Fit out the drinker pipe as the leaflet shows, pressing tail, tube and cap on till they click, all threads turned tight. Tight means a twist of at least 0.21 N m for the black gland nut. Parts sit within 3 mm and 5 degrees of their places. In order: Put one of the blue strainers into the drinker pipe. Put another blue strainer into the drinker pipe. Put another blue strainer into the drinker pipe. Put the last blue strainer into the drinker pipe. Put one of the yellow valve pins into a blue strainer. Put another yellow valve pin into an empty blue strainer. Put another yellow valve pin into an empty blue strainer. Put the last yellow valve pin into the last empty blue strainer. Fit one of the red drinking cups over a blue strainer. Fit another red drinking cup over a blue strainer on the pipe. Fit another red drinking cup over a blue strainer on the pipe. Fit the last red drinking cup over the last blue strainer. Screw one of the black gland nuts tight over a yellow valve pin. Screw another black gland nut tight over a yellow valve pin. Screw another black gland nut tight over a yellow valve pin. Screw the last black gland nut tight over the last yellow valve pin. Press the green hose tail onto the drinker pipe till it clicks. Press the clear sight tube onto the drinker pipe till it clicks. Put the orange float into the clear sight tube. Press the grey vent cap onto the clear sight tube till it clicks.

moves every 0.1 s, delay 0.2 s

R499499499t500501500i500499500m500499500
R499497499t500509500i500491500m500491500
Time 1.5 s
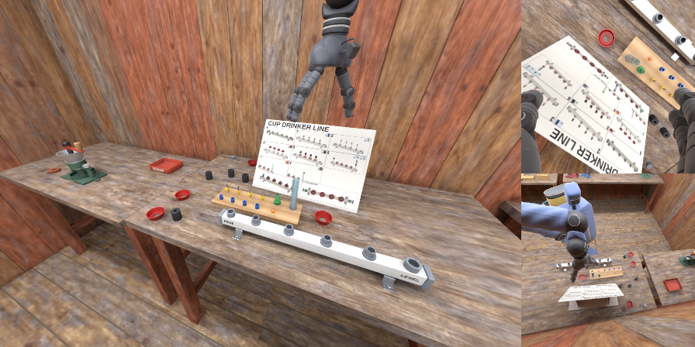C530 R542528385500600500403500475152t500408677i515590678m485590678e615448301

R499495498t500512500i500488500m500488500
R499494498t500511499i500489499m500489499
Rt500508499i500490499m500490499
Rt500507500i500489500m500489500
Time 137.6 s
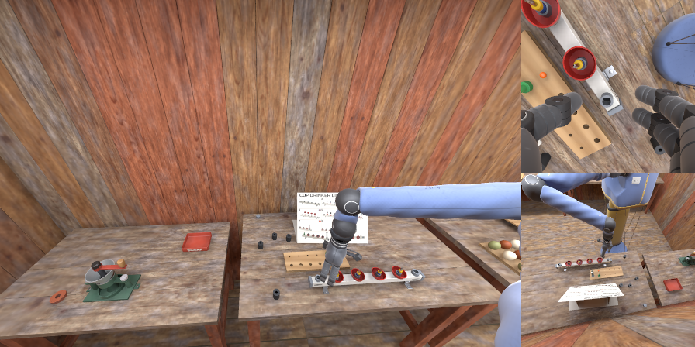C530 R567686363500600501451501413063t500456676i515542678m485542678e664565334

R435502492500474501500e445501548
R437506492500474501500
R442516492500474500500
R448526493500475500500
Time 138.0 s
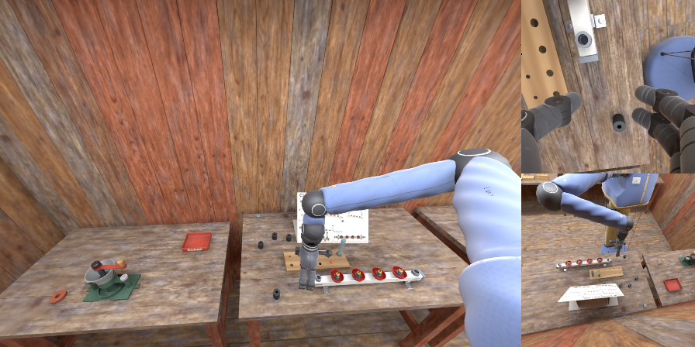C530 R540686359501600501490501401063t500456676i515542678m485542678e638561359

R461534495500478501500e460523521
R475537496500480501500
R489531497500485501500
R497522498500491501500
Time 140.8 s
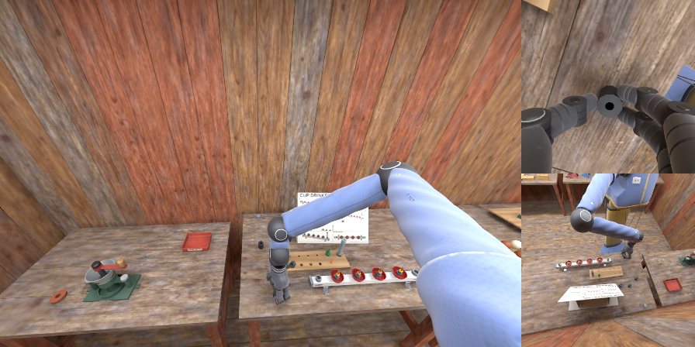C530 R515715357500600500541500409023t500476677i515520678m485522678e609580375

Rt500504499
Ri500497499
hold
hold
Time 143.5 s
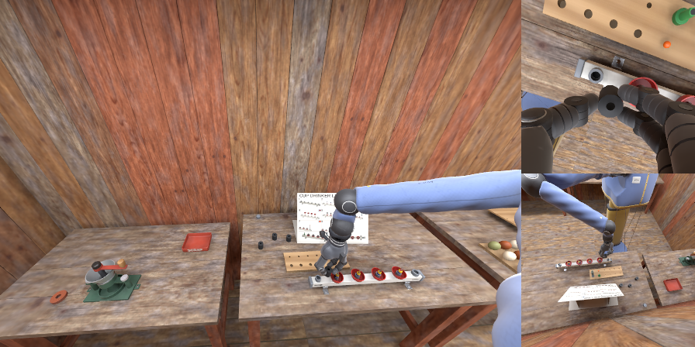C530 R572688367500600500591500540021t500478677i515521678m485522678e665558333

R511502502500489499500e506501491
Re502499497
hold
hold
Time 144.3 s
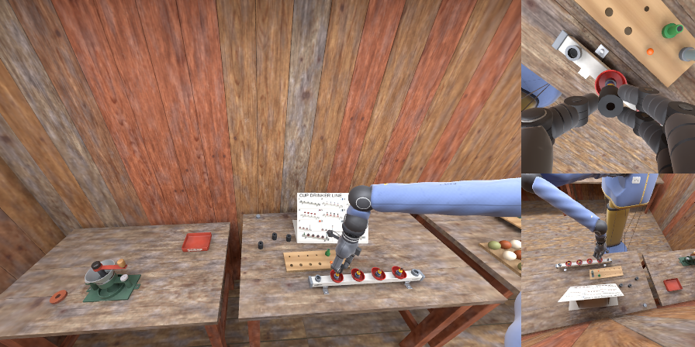C530 R584686370501600500575499566021t500478677i515521678m485522678e671558325

R498506500t500513495i500490497m500488496
R500511498
R500514498
R499515499
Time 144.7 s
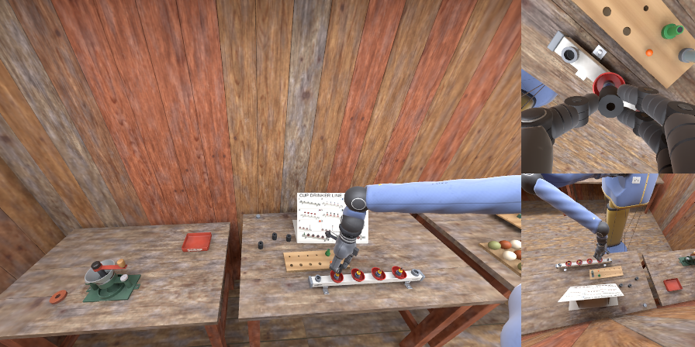C530 R583689370503600500575498566020t500479676i515520678m485522678e669558328

R499515499
R499516499
R499515498500502500500e501512499
R500510498500513500500e502512497
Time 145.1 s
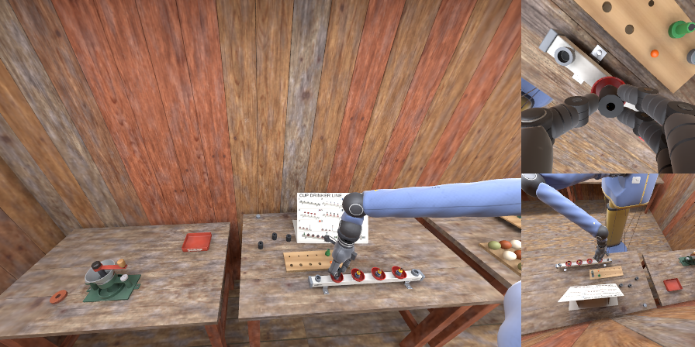C530 R583696371503600500575498566019t500479676i515520678m485522678e667561330

R500506499500527500500e504509497
R500503500501538500500e503505497
R500503499501545500500
R500503500501549500500
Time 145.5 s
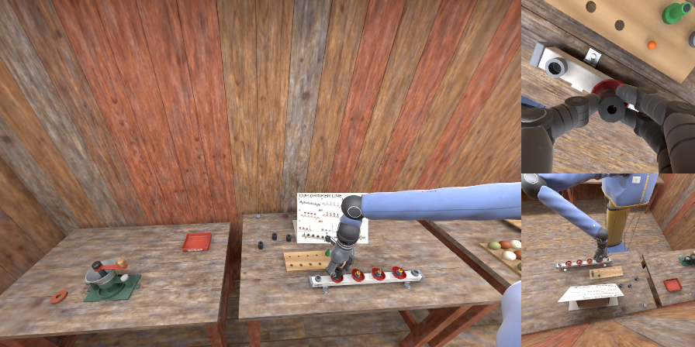C530 R583699371503600499590498544018t500480676i515519677m485523678e667564331

R500503500500551500500e503503497
R500503499500552500500
R500503499501551500500
R500503499501551500500e504504494
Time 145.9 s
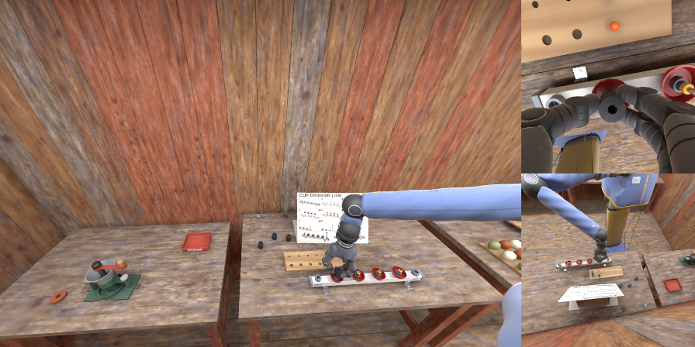C530 R584698372502600498594498465018t500480675i515519677m485523678e668565329

R500503499501552500500
R501503499501552500500
R501504498500551500500e506504492
R500504498500551500500e505501494
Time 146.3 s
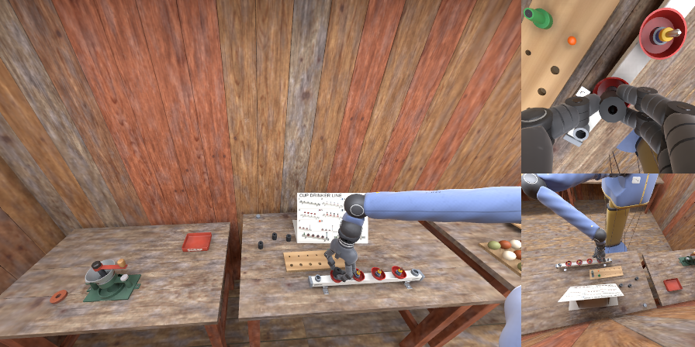C530 R584698372500600498544499410018t500480675i515519677m485523678e670566327

R499504498501550500500
R499499498501549500500
R500499497500549500500
R500499497500549500500e504502494
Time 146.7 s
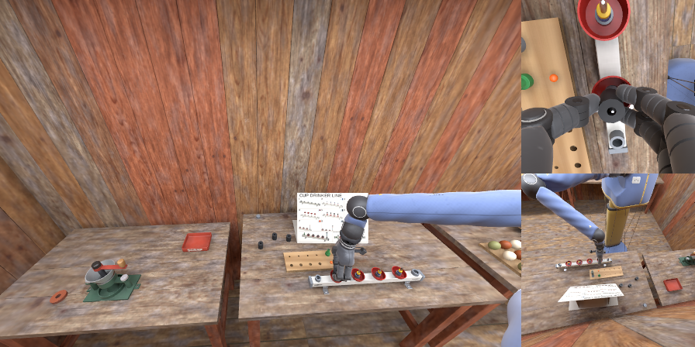C530 R585700372498600499473499404018t500480676i515518677m485523678e671568324

R500499497501549500500
R500499497501548500500
R500499497500548500500e501501497
R499499498500548500500
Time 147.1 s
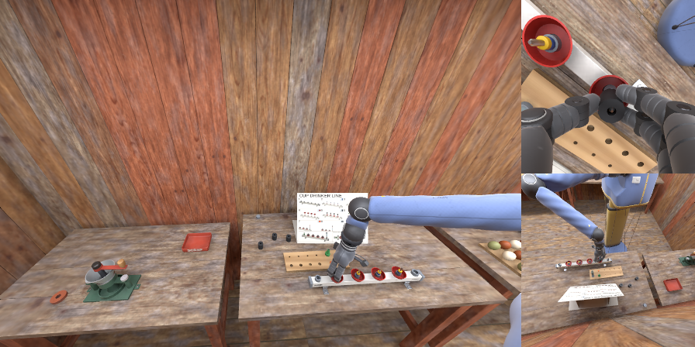C530 R585700371498600501416499446018t500480676i515518677m485523678e672569323

R498499498501548500500
R498499497501547500500
R498499497500547500500e500501500
R498499498500546500500
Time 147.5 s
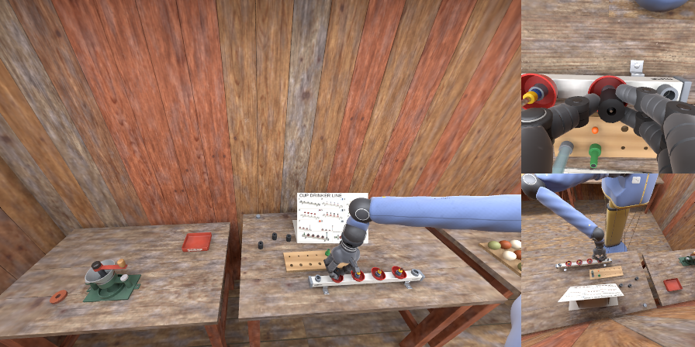C530 R585700371499600503401499514018t500480676i515518677m485523678e672569322

R498499499500546499500
R498500498500546499500t500511496i500493498m500486495
R498500498501546500500e498499502
R498499498501547500500
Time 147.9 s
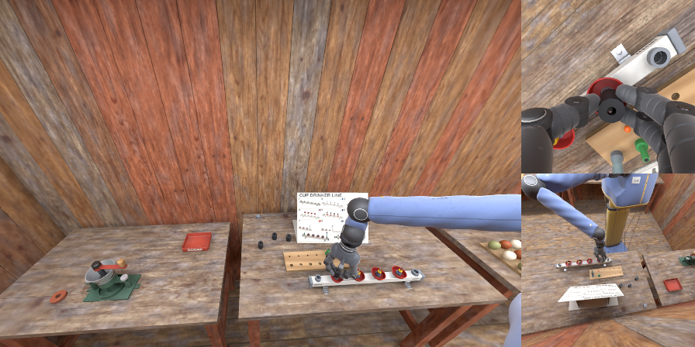C530 R584699370501600502426499567018t500480676i515518677m485523678e672569323

R499499499500547500500
R499500499500545499500
R498500500500541499500
R498499499501531499500
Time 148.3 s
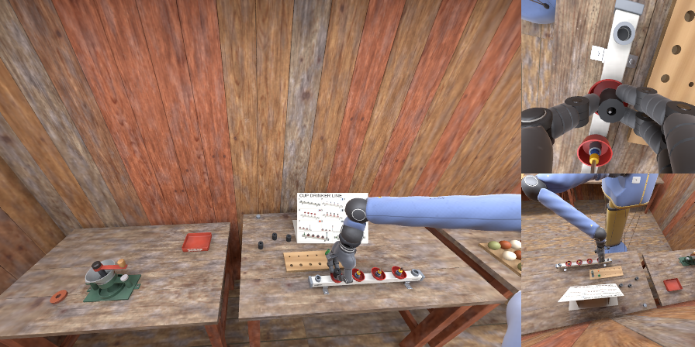C530 R584700370502600502494498600018t500480676i515518677m485523678e671570325

R499499499501516500500
hold
hold
R500499499
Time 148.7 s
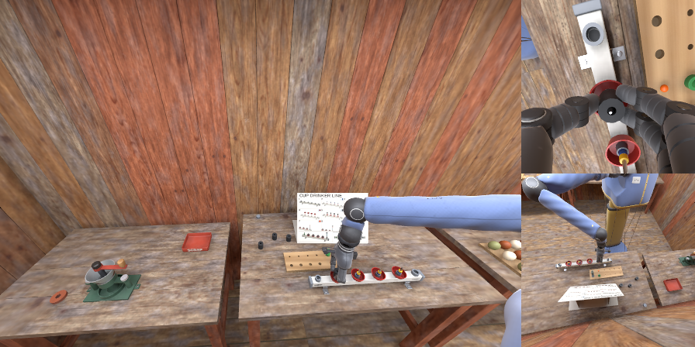C530 R584700370502600501522498597018t500480676i515518677m485523678e670571326

R500498498
hold
R500498498
hold
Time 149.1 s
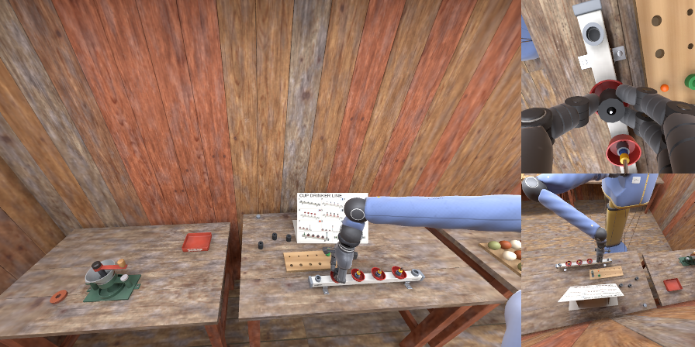C530 R584700370502600502522498597018t500480676i515519677m485523678e671571325

hold
R500500498
R500501498
R500503498
R500503498
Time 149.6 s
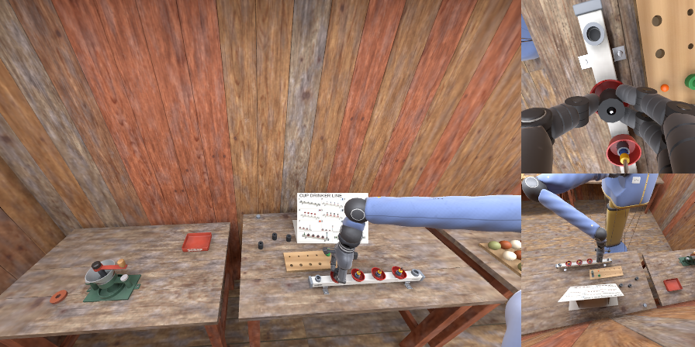C530 R584700370502600502522498597018t500480676i515519677m485523678e671571325

hold
R501500499
hold
hold
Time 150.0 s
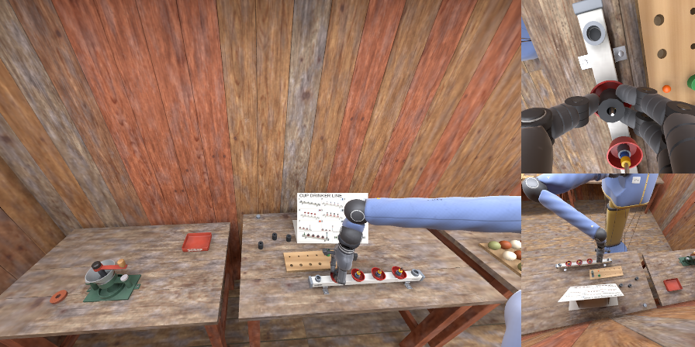C530 R584701369502600502522498597018t500480676i515519677m485523678e671572325

R500499498500498499500t500509497i500495498m500489496e500497501
R501499498500494499500t500503499i500498499m500496499
R501499498500483499500t500499500i500501500m500501500
R501499498500472500500t500498500i500502500m500502500
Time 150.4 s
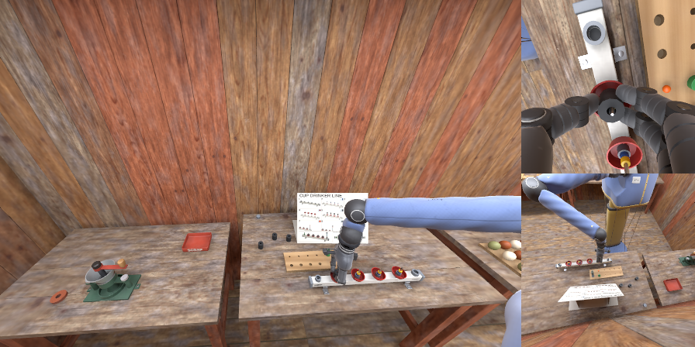C530 R584701370502600502521498598018t500479676i515519677m485523678e671571325

R501498498500462500500t500497500i500503500m500503500
R502497498500455500500t500496500i500504500m500504500e503496495
R501495498500453500500i500504500
R500494500500454500500i500503500m500501500
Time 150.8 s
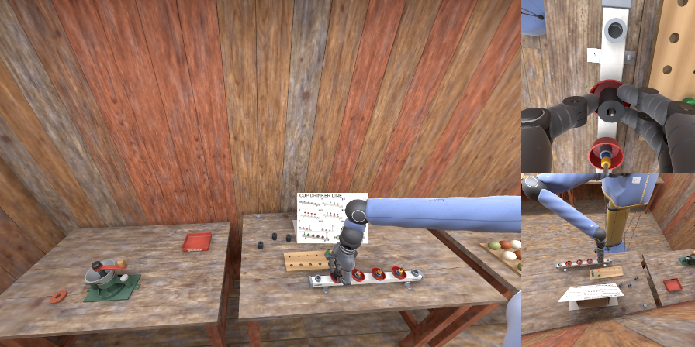C530 R584701369502600502484498599023t500477676i515521677m485525678e671571324

R501495499500453500500i500501500
R501495500500453500500t500499500i500502500
R501496500500453500500t500498501i500502501e502497496
R500497500500454500500e501496498
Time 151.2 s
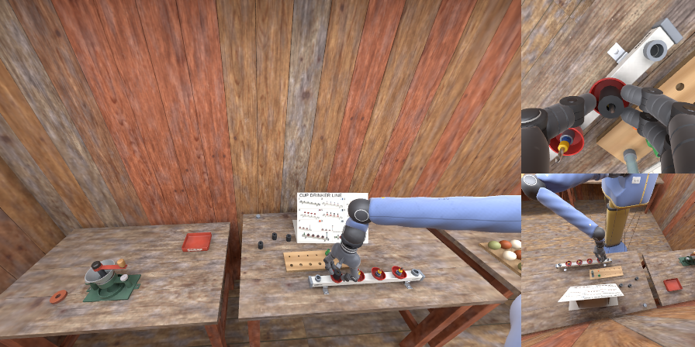C530 R585699369500600503425498566029t500474676i515525677m485527678e672569322

R500498501500454500500
R500498501500454500500t500499500
R500498500500453500500
R499499500500453500500e499499501
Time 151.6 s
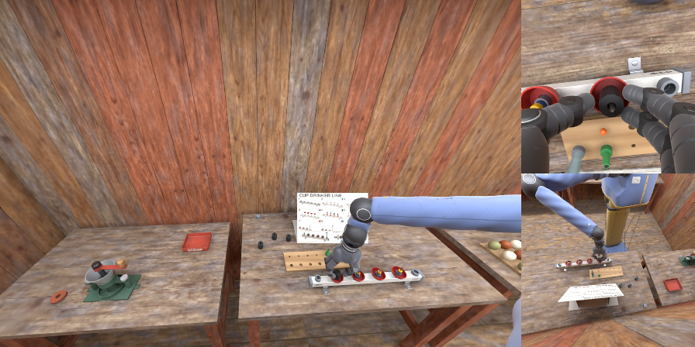C530 R586699370498600502400499494032t500472677i515527678m485527678e673568321

R499499500500453500500
R498498501500452500500
R498498500500451500500e498498503
R498498501500451500500
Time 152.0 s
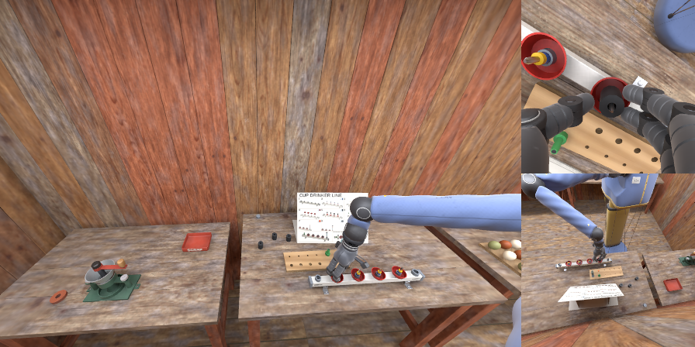C530 R586699371498600501422499438033t500472677i515527678m485527678e673568322

R498498501500451500500
R498499499500452500500e498497504
R498499499500451500500
R497498499500451500500
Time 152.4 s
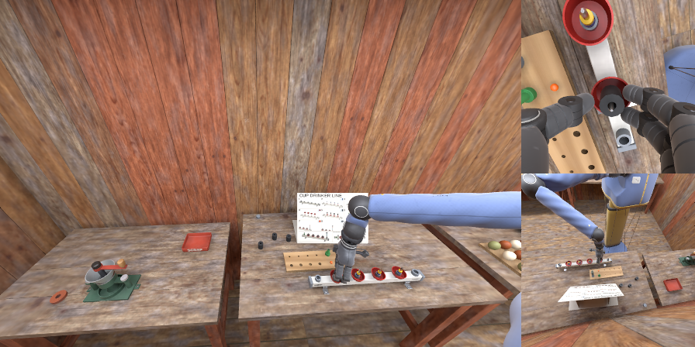C530 R585699371498600499483499401033t500472677i515527678m485527678e671568324

R497499499500451500500
R497499498500450500500e497497505
R498498498500450500500
R497498498500449500500
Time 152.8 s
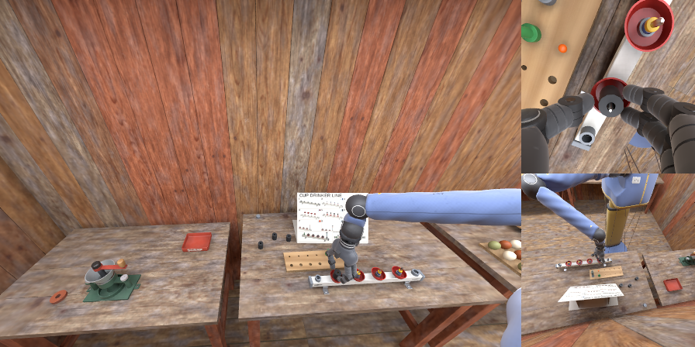C530 R584699371500600498553498415033t500472677i515527678m485527678e670567326

R498499497500450500500e499498502
R498498497500450500500
R498498498500451500500
R499499497499451500500
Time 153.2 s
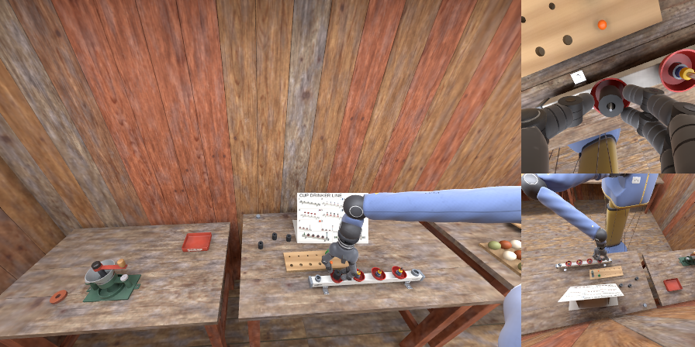C530 R584699371502600498597498474033t500472677i515527678m485527678e668565328

R499499497499453500500e501497500
R499498497500456500500
R499498497500464500500
R499499497500480500500
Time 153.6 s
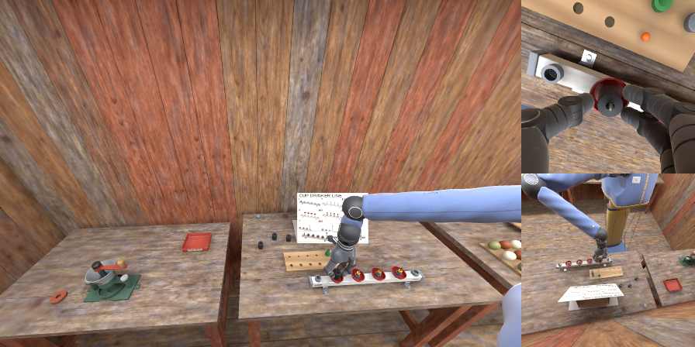C530 R584700370503600499589498545033t500472677i515527678m485527678e668566329

R499498499500493500500
hold
hold
R500499499500503500500t500505500i500495500m500494500
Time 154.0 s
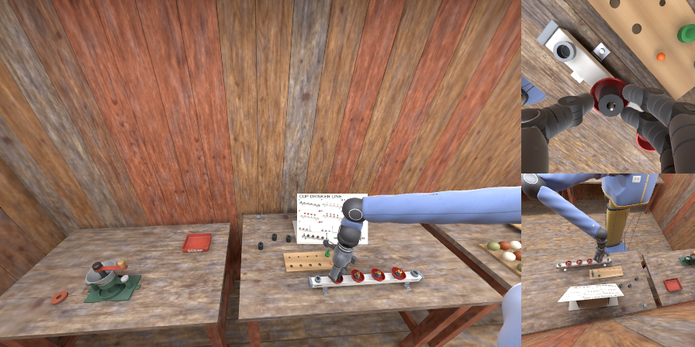C530 R584701370503600500569498572033t500472677i515527678m485527678e668566329

R501499499500504500500
R500499499500505500500t500505500i500495500m500494500
R499499499500506500500t500502500i500495500m500494500
R499499499500512500500t500500499i500495500m500494500
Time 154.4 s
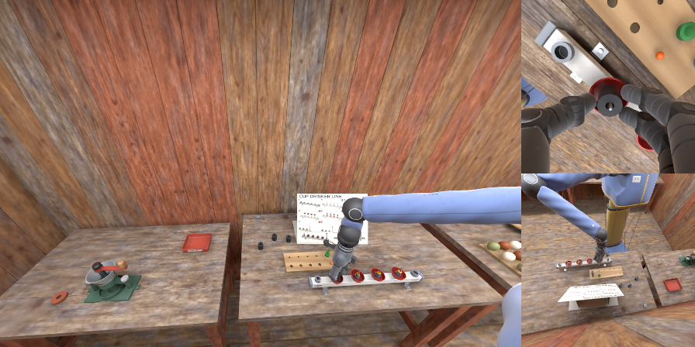C530 R584701370503600500571498570026t500475677i515524678m485523678e668566329

R499499499501521500500t500501500i500499500m500498500
R499499499501534500500t500507498i500497499m500495498
R499499499500544500500t500513496i500494497m500492496e500502499
R499499500500548500500t500515494i500491496m500488495
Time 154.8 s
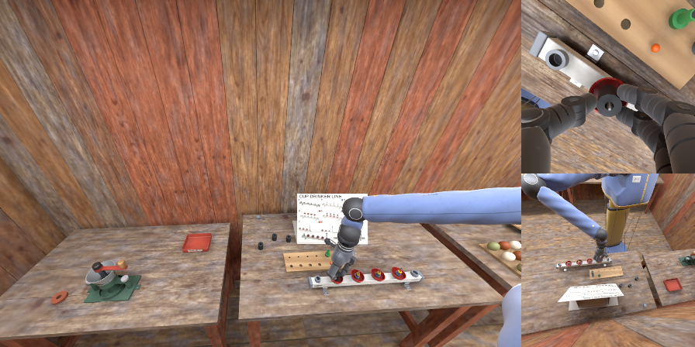C530 R584701370503600500587498550023t500475677i515520678m485521679e668567328

R499498500500549500500t500514495
R500498500500549500500i500490497e502502496
R500498500501549499500
R499498500501550499500
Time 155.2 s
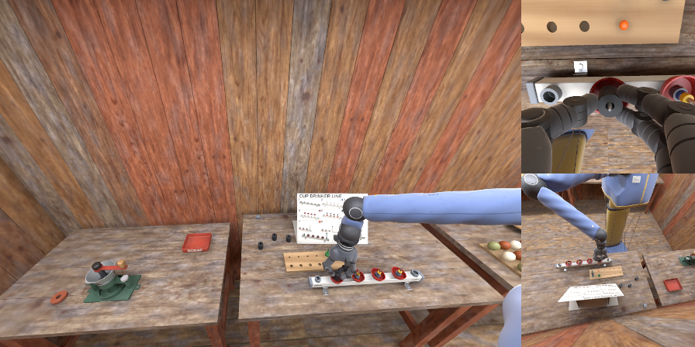C530 R584701370501600498598498481020t500478676i515520678m485520678e669568328

R500498500501550500500e503503494
R500498500501549500500
R500498499500549500500
R500498499500549500500e504501494
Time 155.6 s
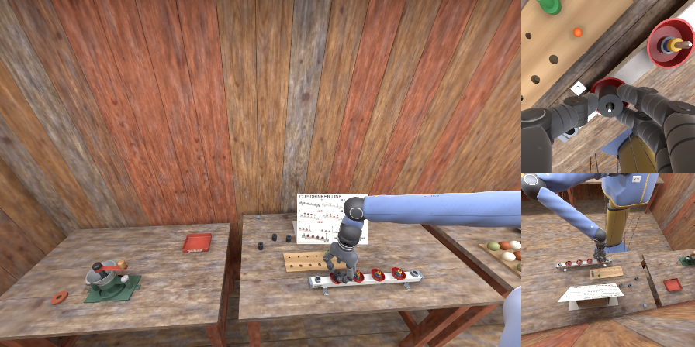C530 R584701371500600498567498426019t500478676i515520678m485520678e669569327

R500498500501549500500
R500498499501550500500
R500498499501550500500
R500498499501549500500e502501495
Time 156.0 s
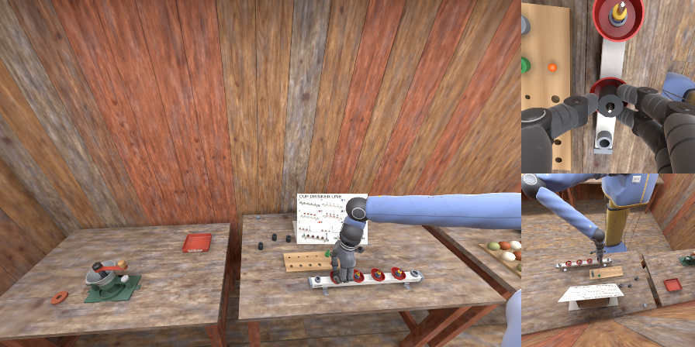C530 R585701371499600498501498400019t500478676i515520678m485521678e671569325

R500498499501549500500
R499498499501548500500
R499498499500547500500
R499498499500547500500e501500498
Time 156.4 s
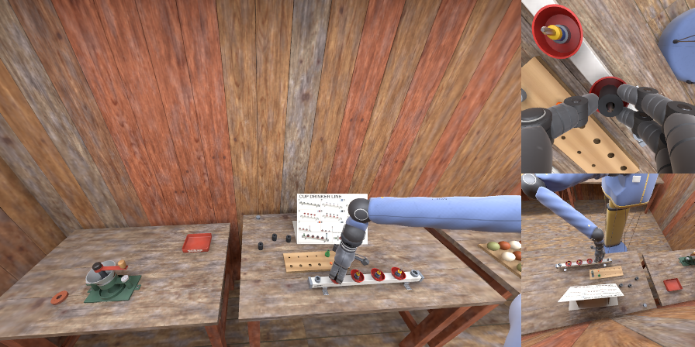C530 R585701371498600500434499425020t500478676i515520678m485521678e672570323

R499498499500548499500
R499498499501547499500
R499499499501547499500
R499498499501547500500e500501499
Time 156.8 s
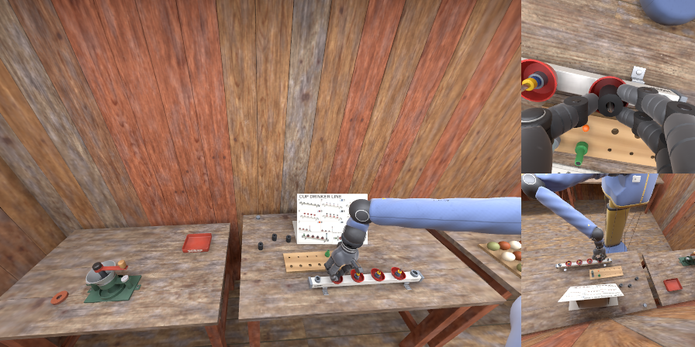C530 R585702370499600502400499494019t500478676i515520678m485520678e672571322

R499498499500547500500
R499498499500547500500
R499499499500547499500e497501504
R499499499500548499500
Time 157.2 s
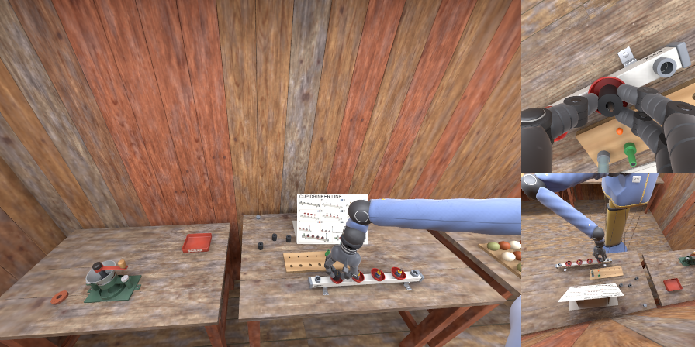C530 R585701370500600503415498553019t500478676i515520678m485520678e672571322

R498498499501548499500
R499499499501547499500
R499499499500544500500e498501502
R499498499500539500500
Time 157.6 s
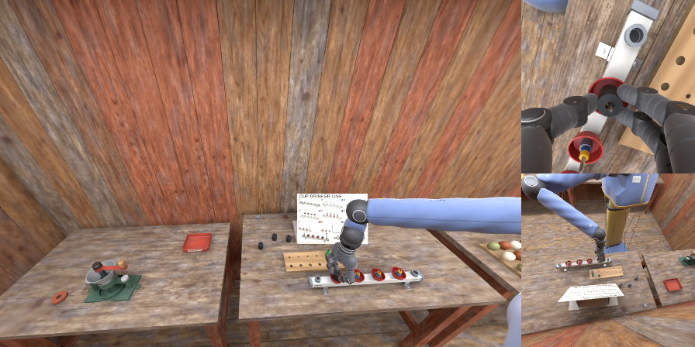C530 R585701370502600502469498595019t500478676i515520678m485520678e671572324

R499498499500525500500
R499499499500510499500
hold
R500498499500500500500
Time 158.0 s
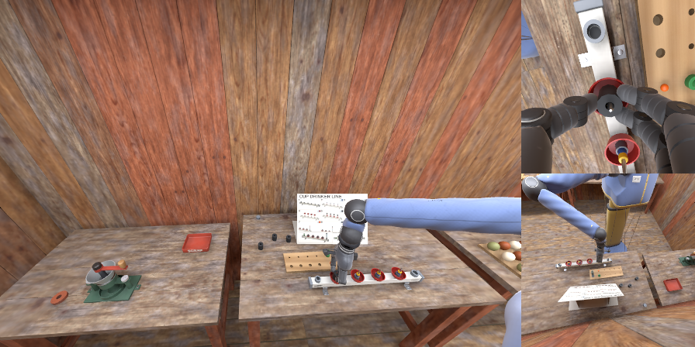C530 R584702370502600501523498597019t500478676i515520678m485520678e671573325

hold
Rt500512496i500492497m500491497
R499498499500498500500t500505499i500496499m500496499
R499498499500495500500t500499500i500501500m500501500
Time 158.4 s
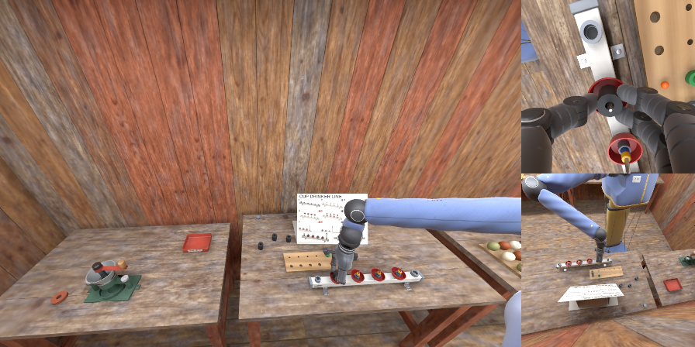C530 R584702370502600501525498597019t500478676i515520678m485520678e671573325

R500498499500486500500t500498500i500502500m500502500
R500498499500475500500t500497500i500503500m500503500
R500498498500464500500t500497500i500504500m500504500e502496497
R500498498500457500500t500496499i500505500m500505500
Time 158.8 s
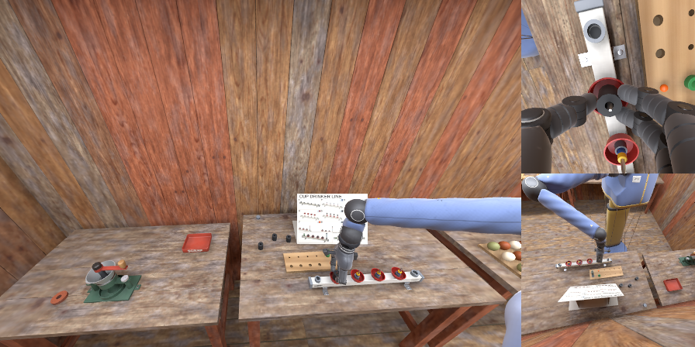C530 R584701370502600502510498599024t500475677i515522678m485521678e671573324

R500498499500454500500t500498499
R500499499500453500500t500499500m500503500
R500499499500453500500
R500498499500453500500e502498496
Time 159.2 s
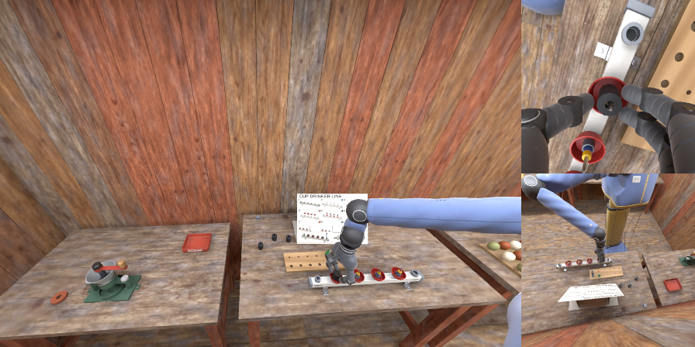C530 R585701370501600502457498590032t500471676i515526678m485525678e672572323

R499498499500453500500
R499498500500453500500
R499499500500453500500e500499499
R500499500500453500500
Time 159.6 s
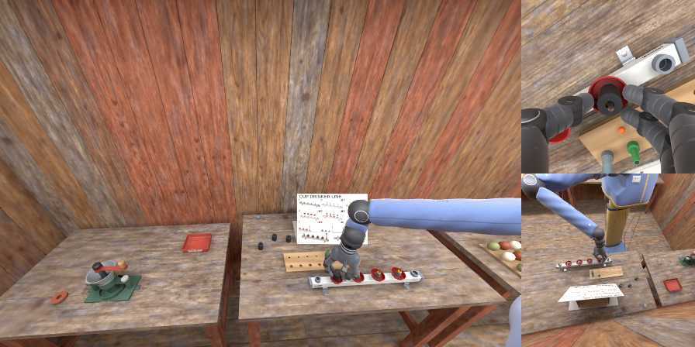C530 R585701370499600503409498541033t500471677i515527678m485527678e672572322

R499498500500454500500
R499498499500453500500e500497500
R499499499500452500500
R499498500500452500500
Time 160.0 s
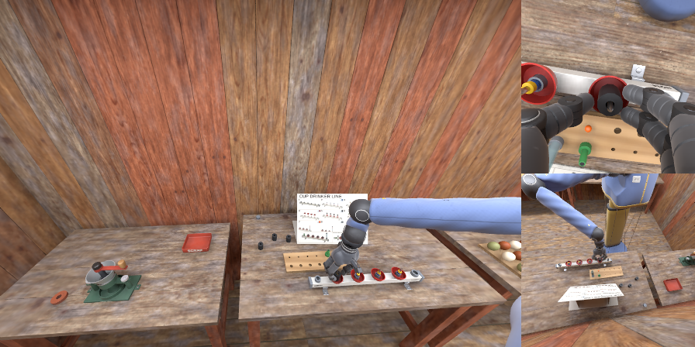C530 R585701370498600502404499473033t500471677i515527678m485527678e672571322

R499499499500451500500
R499498500500451500500e499499502
R498498499500451500500
R498498499500452500500e497498504
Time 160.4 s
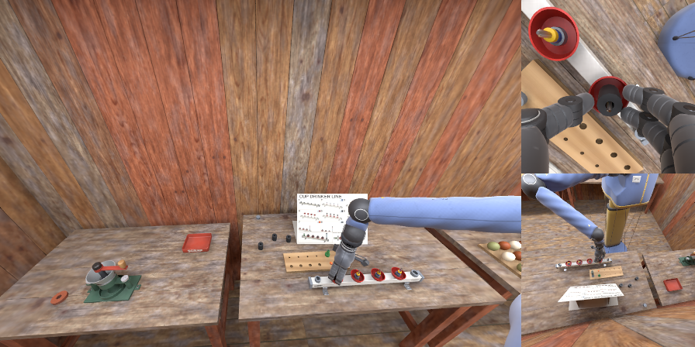C530 R585701371498600500453499412033t500471677i515527678m485527678e672570323

R498499499500452500500
R498498499500451500500
R498498498500451500500e497499504
R499498498500451500500
